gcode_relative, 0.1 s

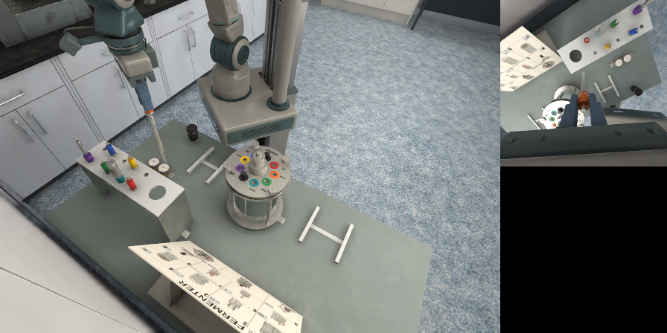R 370 330 486, 0 0 -100, 19 -98 0, 17. Base. Camera 343 852 840, -26 -58 -77, -93 38 3

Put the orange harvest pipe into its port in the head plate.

G91 G1 X-20.8 Y10.5 Z4.1 A0.0 B-0.1 C-1.3 S0.3
